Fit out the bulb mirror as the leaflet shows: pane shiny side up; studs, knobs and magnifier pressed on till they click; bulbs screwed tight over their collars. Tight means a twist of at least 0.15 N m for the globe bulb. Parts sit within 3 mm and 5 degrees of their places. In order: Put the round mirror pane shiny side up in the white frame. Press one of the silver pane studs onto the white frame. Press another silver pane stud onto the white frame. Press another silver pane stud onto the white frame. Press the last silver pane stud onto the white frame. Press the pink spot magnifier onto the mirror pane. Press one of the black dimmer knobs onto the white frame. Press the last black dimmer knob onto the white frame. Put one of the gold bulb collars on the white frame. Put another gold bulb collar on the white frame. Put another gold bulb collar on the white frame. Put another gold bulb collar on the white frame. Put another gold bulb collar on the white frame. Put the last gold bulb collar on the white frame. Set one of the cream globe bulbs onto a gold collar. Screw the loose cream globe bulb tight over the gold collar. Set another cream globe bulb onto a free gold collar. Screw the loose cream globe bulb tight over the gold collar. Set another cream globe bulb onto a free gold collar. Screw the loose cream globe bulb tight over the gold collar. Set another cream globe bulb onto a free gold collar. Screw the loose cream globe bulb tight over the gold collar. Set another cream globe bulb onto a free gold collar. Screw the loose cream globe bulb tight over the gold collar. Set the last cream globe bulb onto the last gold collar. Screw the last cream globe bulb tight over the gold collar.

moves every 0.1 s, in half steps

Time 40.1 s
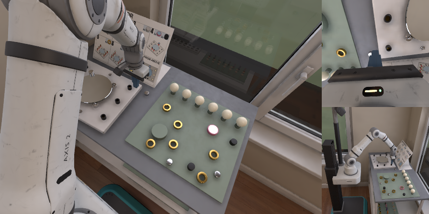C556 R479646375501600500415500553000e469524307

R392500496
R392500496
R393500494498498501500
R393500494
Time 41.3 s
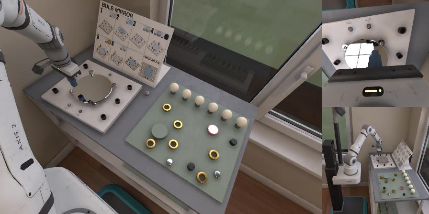C556 R412648372501600500414501551000e434525306

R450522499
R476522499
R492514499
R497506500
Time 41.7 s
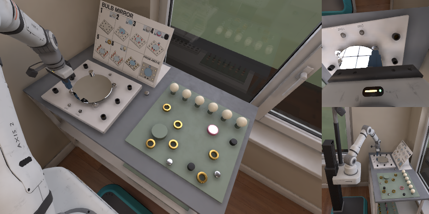C556 R407651372500600500414500551000e430528307

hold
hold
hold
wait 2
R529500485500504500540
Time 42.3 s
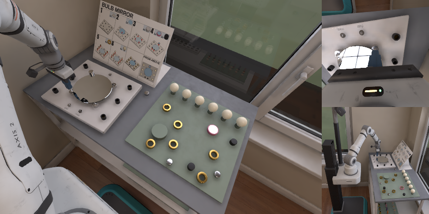C556 R407652372500600500414500551000e430528308

R558500469500506500500
R582500455500510500500
R591500450500512500500
R596500447500512500500
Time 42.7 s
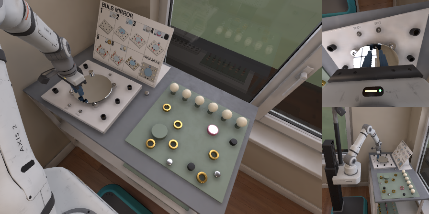C556 R422652364500600500418500557024e438522304

R597500445500512500500
R597500445499512498500
R597500448499512498500
R597500448499512498500
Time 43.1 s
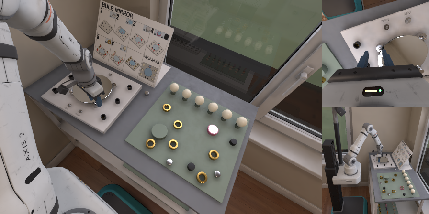C556 R440652354500600500422500563040e449516299

R598500447500512500500
R597500445500512500500
R597500445499512498500
R597500448499512498500
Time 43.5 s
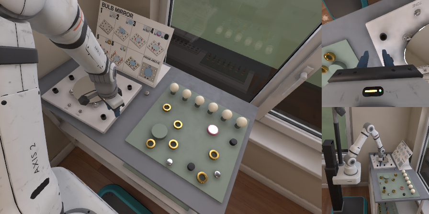C556 R464651341500600500429500571040e460511294

R597500448499512498500
R597500448499512498500
R597500445499512498500
R598500447499512498500
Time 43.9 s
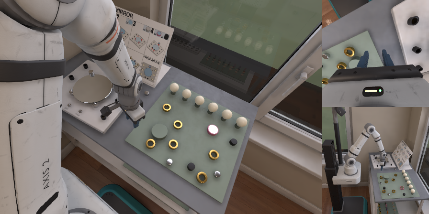C556 R484652330499600500436500577040e472509289

R598500447499512498500
R598500447499512498500
R598498447500512500500
R597498448500512500500
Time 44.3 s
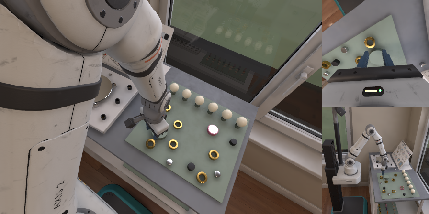C556 R502652320499600500442500582040e484509283

R597500448500512497500
R598500447499512498500
R598500447499512498500
R598500447499512498500
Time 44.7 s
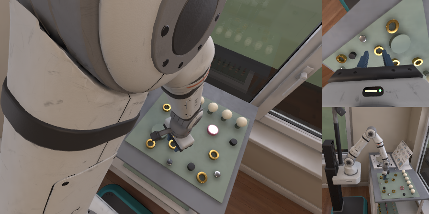C556 R525652307499600500451499587040e496510276

R600498449499512498500
R598498447499512498500
R598500447499512498500
R598500447499512498500
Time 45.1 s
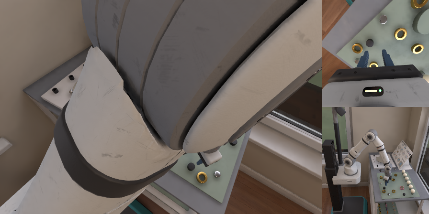C556 R543651297499600500458500591040e506512269

R598500447499512498500
R598500447499512498500
R595504450499512498500
R586520454499512498500
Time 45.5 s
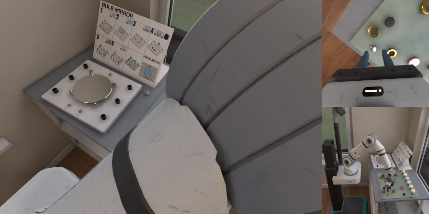C556 R566652285500600500467500594040e517517262

R570536462500510500500
R541546478500508500500
R517544492
R503528500
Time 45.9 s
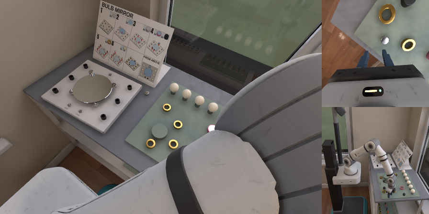C556 R576661279499600500472500596040e526525260

R500512500
R500502500
hold
hold
R500500500
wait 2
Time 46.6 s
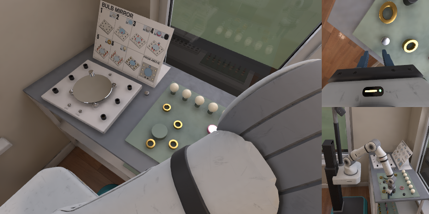C556 R576662279500600500472500596040e527526261

R491476505500502500500
R479458509
R461470518502502499500
R447500524500502500500
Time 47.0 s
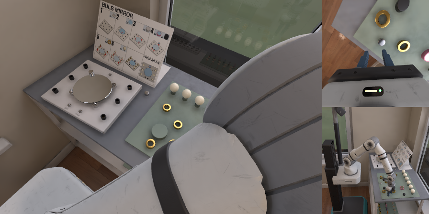C556 R572657281500600500473500596040e522521261

R462524520
R483530508500502500500
R497524500
R500512500
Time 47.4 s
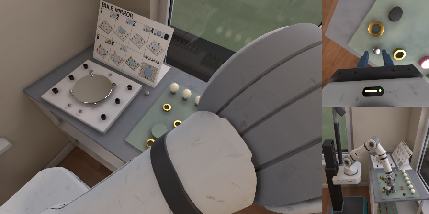C556 R567662284500600500475500597040e522523264

R500504500
hold
hold
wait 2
R500508503
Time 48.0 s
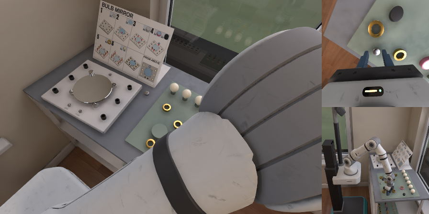C556 R567662284500600500475500597040e523523264

R499518506
R499522506
R500518503
hold
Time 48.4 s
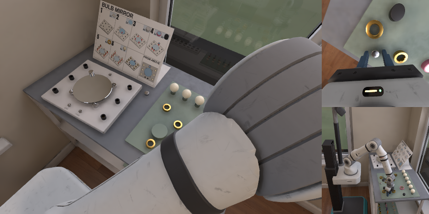C556 R567666285500600500475500597040e525526266

R500502500
hold
R500502500500500500460
hold
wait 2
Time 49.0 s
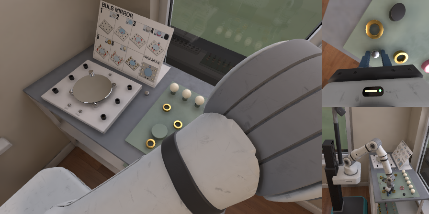C556 R567666285500600500475500597033e525526266

hold
hold
R499484498
R497456500
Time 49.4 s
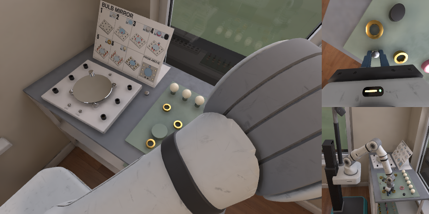C556 R567665285500600500475500597023e524525265

R485428507
R464416519500498500500
R441426532
R423452541
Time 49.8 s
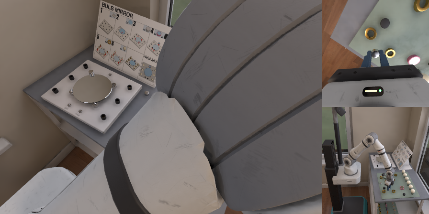C556 R560650288501600500474500597023e512514264

R411478548
R406492552
R404498553
R404500553501498502500
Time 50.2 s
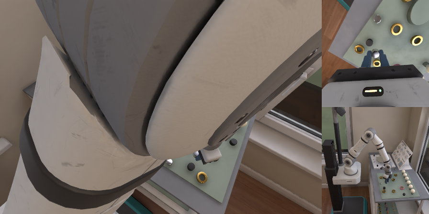C556 R540647299501600499474501597023e500509269

R404500553
R404502553
R403502555
R402500553501498502500
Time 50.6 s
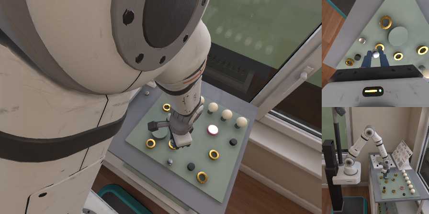C556 R520647310501600499473501596023e490507275

R404500553
R404500553
R403500555
R402500553
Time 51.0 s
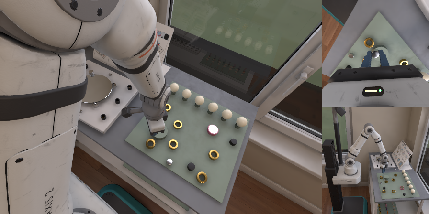C556 R499647321501600500472501596023e479506281

R403500555501498502500
R403500555
R403500555
R404500553
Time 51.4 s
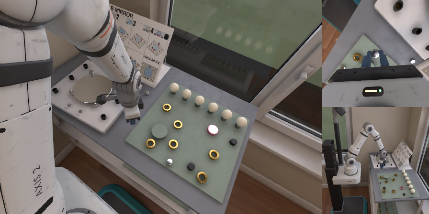C556 R479647332501600500472500596023e468507286

R404500553
R403500555
R403500555501498502500
R403500555
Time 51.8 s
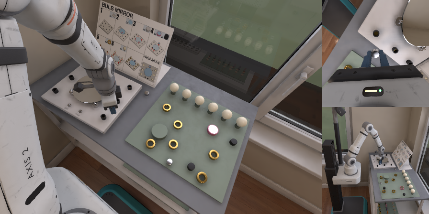C556 R461647342501600500472500596023e457510292

R403500555
R404500553
R404500553498498501500
R404500553
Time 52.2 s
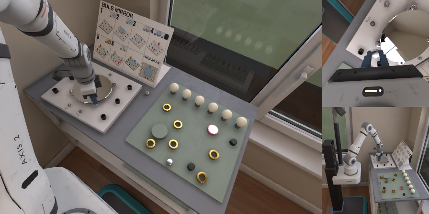C556 R438647355501600500470501596023e446515297

R404500553
R403498552
R407500551501498502500
R412504547
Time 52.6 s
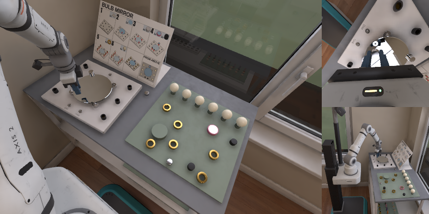C556 R418647366501600499470501595023e436522303

R430512538
R456522525
R477522513
R491514505
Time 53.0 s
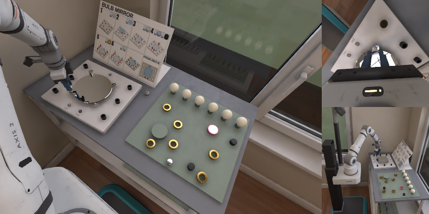C556 R407651372500600499469501595023e430528307

R498504501
R502502499
hold
R500500500
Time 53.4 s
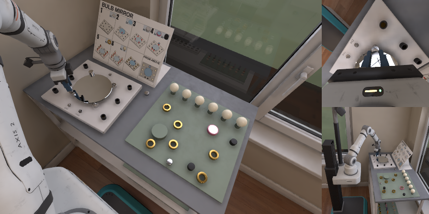C556 R407652372500600500469500595023e430529308

hold
hold
R502506499
R504514499
R503518500
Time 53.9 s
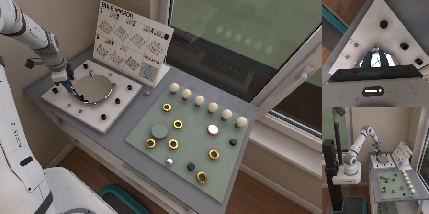C556 R408654372500600500469500595023e430529308

R500520500
R500520500
R500518500
hold
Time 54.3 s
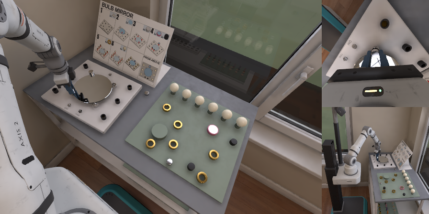C556 R408657372500600500469500595023e429531310

hold
R500502500
R500498500
R500496500
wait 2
R500496500500500500514
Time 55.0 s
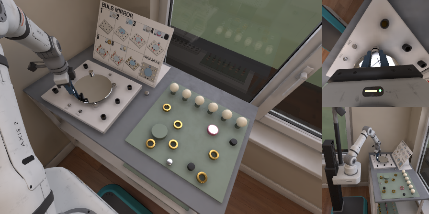C556 R408657372500600500469501595023e429531310

R500496500500500500511
hold
hold
R502484499
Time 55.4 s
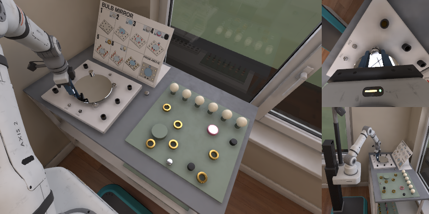C556 R408656372500600500469500595034e429531310

R506456501
R531446503500504500500
R569462509500508500500
R599484515500510500506
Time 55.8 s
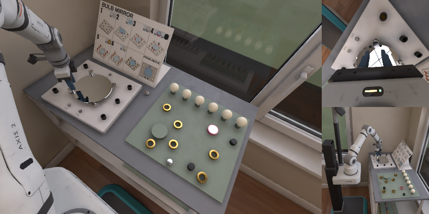C556 R415648373500600500472500596034e434526307

R608496516500512500500
R608498516500512500500
R608500516500512500500
R609500518500510500500
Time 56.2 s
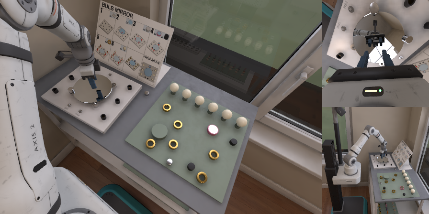C556 R438647377499600500480500598040e446525308

R608500516502510499500
R608500516500512497500
R608498516500512497500
R608500516500510500500
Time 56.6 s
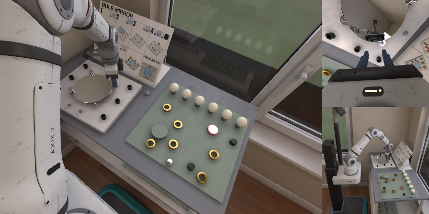C556 R461647380500600500489500599040e458526310

R608500516500510500500
R608506516500512500500
R605518516500512497500
R590538513500510497500
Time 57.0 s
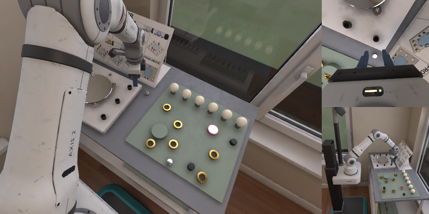C556 R483649384500600500497500600040e470531312

R564560510500510500500
R536568507500508500500
R515558503
R503538500502502499500
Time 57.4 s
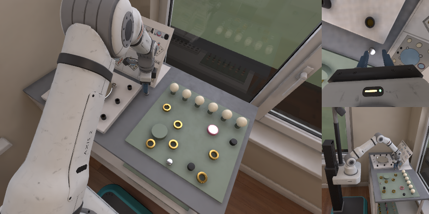C556 R493661385500600499502501600040e476540318

R500518500
R500506500
hold
hold
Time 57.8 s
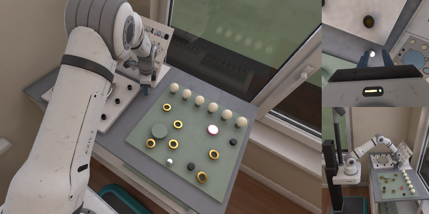C556 R493664385500600500503500600040e476541319

R500500500
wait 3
R506500488
R508504478
R506510482
